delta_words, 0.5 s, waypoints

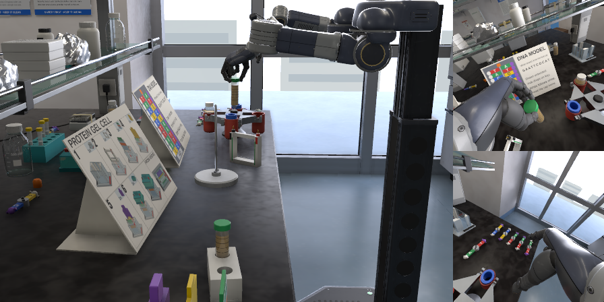R 134 229 2249, -31 95 8, -4 -10 99, 96, tips 15 -12 123, 24 106 124, 6 106 125, -10 40 66, -21 39 60. L 31 264 1862, -6 94 35, 100 7 -3, 24, tips 17 -26 124, 25 -65 125, 5 -65 125, -10 -43 56, -22 -42 51. Base. Camera 545, 0 28 96, 100 0 0

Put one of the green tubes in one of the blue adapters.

R right 0t500499500i500500500m500500500r500501500l500500500 L left 17 down 26 away 145 cw 10 close 15t504458480i495523491m500520491r500500500l501501501 B500500500
